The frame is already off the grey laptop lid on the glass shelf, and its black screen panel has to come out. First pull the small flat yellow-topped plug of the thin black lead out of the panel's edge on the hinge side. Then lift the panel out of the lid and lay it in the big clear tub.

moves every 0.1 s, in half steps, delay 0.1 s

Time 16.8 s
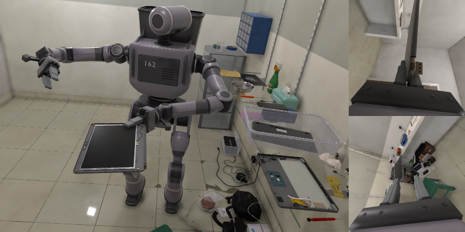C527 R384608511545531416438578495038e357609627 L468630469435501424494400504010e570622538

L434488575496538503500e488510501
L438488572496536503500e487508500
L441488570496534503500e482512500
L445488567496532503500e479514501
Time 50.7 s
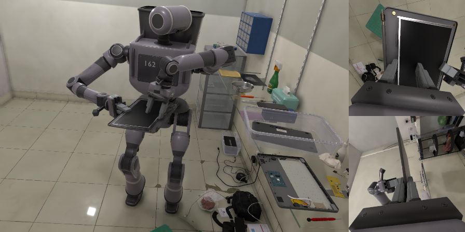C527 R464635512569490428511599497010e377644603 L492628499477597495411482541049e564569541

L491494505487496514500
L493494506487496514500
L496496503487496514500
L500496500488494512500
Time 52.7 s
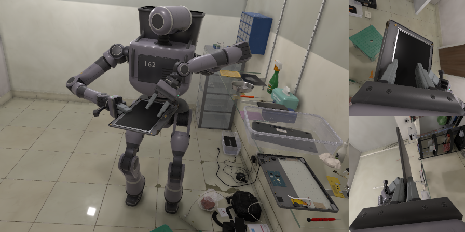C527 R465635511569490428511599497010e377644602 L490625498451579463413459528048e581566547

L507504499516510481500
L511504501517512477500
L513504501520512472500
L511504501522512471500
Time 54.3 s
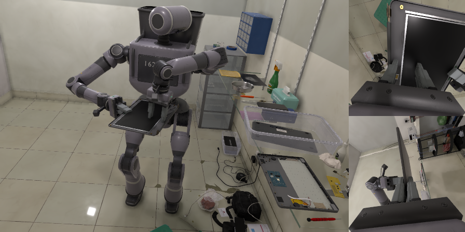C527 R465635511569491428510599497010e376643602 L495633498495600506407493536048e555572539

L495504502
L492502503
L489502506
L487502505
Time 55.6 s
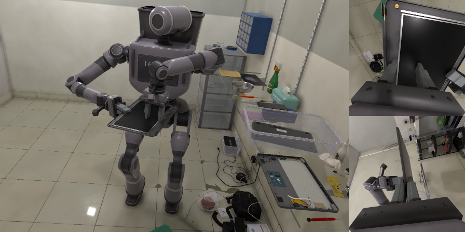C527 R464635512569491428510599498011e376643602 L492634499496600505407494536049e552572539

L493492506
L491490505
L491488505
L491488505
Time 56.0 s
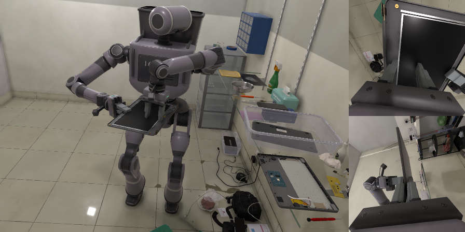C527 R464635512569491428511599497010e376643602 L492632499496600505407494536050e552572539

L491486505499502506500
L491486505497502507500
L493488506493502510500
L493490506488500512500
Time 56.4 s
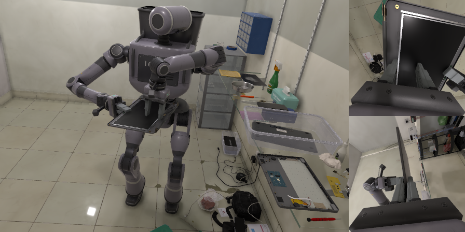C527 R464635512569490428511599497010e377644603 L491630499494600503407493536050e553571540

L493492506485500513500
L491492505485500513500e528480511
L491492505485498513500
L493494506487498514500
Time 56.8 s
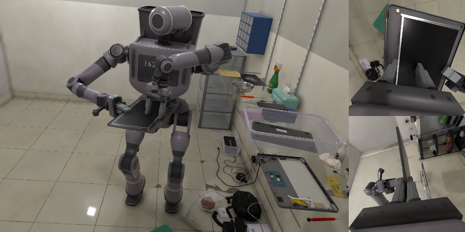C527 R464635512569490428511599497010e377644603 L491629499487599492407491536050e559567541

L493494506488496516500
L496496500487494518500
L498494499489494519500
L500496500492494518500
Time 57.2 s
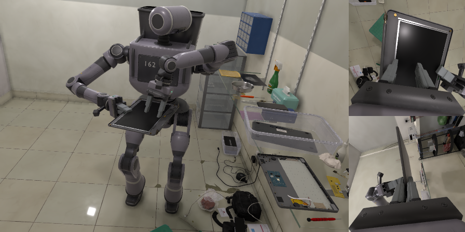C527 R465635511569490428511599497010e377643602 L490628500476595482408483534048e565565543

L501496498495496511500
hold
hold
hold
L506502505505504494500
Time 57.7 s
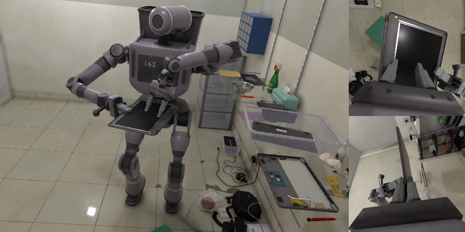C527 R465635511569490428511599497010e377644602 L490627499470593479408478533048e570565544

L512502508510506487500
L515504509515510483500
L520506509519512478500
L520508509522512477500
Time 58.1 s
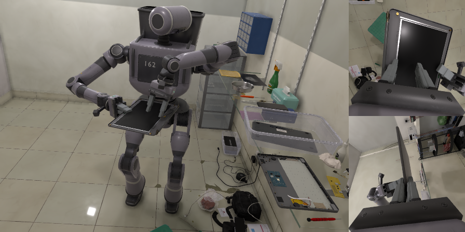C527 R465635511569490428511599497010e377644602 L492627501477596486408483535048e567566543

L515508507521510479500
L510508502519506482500
L506508501515504487500
L504510500508502493500
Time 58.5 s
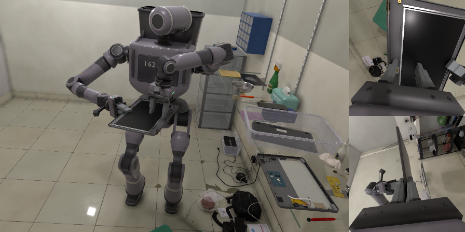C527 R465635511569491428511599497010e377644602 L496629502491600502409491540048e560568541

L502514501
L500516500
L497516501500500500500
L497510501
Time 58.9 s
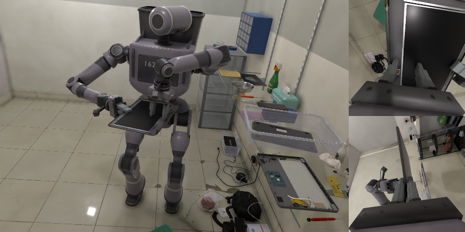C527 R465635511569490428511599497010e377644602 L496632502495600505409493541048e558570540

L497506501
L496504503
L494504504
L489502504
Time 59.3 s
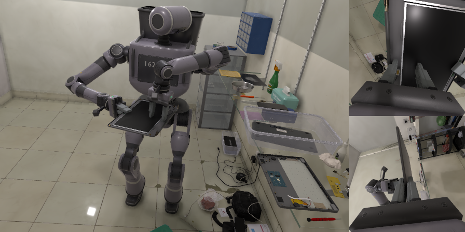C527 R465635511569492428510599498010e376643602 L496633502495600505409493541048e557571540

L485502504
L482502505
L480502504
L480500506
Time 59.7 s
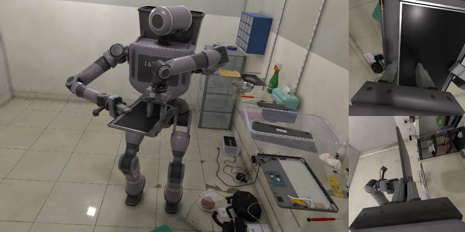C527 R464635511569492428510600498011e376643602 L493634502495600505409493540049e555571540

L480500506
hold
L486498507
L488494507
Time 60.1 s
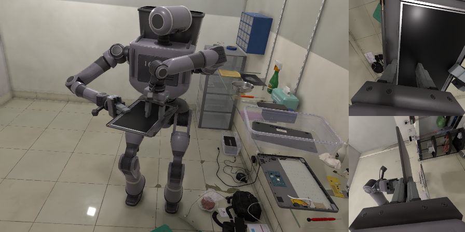C527 R463635512568492427510600498011e375643602 L492634502496600505408495540050e553571540

L488492507
L488490507
L488486507503504508500
L485484508505504509500
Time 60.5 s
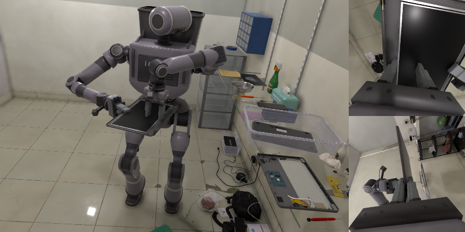C527 R464635512568491428510599497010e376643603 L492633502497600505408495540050e553570540

L485484508505502509500
L485486508505502509500
L487486509
L488490507
